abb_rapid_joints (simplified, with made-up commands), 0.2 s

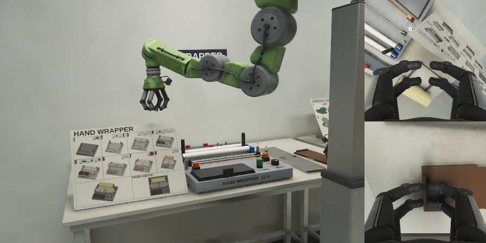R joints 29 -15 25 84 141 116 111, 371 -359 7, 0 0 -100, 100 2 0, 4, tips 18 -11 130, 18 9 130, -18 9 130, -18 -10 130. L joints 35 17 78 18 120 148 29, 497 492 311, 0 0 -100, -57 82 0, 14, tips 18 15 131, 18 -15 131, -18 -15 130, -18 15 131. Torso joints 845. Base. Camera -747 775 462, 94 -30 -15, -31 -95 -4
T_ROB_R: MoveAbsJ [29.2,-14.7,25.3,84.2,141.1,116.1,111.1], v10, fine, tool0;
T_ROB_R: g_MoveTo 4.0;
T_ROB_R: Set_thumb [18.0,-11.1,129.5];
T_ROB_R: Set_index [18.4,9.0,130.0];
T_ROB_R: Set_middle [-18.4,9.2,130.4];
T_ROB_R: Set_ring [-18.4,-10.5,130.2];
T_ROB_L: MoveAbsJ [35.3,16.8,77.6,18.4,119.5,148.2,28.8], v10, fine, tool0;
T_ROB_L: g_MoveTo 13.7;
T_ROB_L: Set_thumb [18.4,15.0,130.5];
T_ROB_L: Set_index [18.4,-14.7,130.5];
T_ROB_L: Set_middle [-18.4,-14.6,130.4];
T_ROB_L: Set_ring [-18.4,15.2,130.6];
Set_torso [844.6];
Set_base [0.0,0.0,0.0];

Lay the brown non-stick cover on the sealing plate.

T_ROB_R: MoveAbsJ [29.2,-14.8,25.4,84.3,141.0,116.3,110.9], v10, fine, tool0;
T_ROB_R: g_MoveTo 0.0;
T_ROB_R: Set_thumb [18.1,5.1,118.1];
T_ROB_R: Set_index [18.4,-15.7,110.6];
T_ROB_R: Set_middle [-18.4,-16.1,110.0];
T_ROB_R: Set_ring [-18.4,14.3,110.7];
T_ROB_L: Set_thumb [18.4,15.3,130.5];
T_ROB_L: Set_index [18.4,-14.5,130.4];
T_ROB_L: Set_middle [-18.4,-14.7,130.3];
T_ROB_L: Set_ring [-18.4,15.3,130.5];
Set_base [0.1,0.1,0.0];
